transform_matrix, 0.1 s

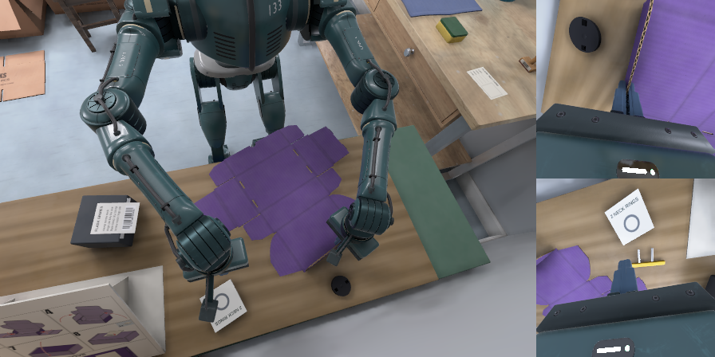R 649 -176 891, 14 1 -99, 0 -100 -1, 0. L 657 126 818, 12 5 -99, -93 -34 -13, 2. Base. Camera 684 -130 1463, -35 17 -92, 25 97 8
right matrix: 0.990 0.002 0.143 0.649 0.001 -1.000 0.010 -0.176 0.143 -0.010 -0.990 0.891; gripper: 0.000
left matrix: 0.344 -0.931 0.123 0.657 -0.939 -0.340 0.050 0.126 -0.005 -0.132 -0.991 0.818; gripper: 0.002
base: 0.000 0.000 0.000

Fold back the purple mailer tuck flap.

right matrix: 0.990 0.002 0.143 0.649 0.000 -1.000 0.011 -0.176 0.143 -0.011 -0.990 0.891
left matrix: 0.176 -0.952 0.252 0.669 -0.984 -0.171 0.044 0.072 0.001 -0.256 -0.967 0.817; gripper: 0.000
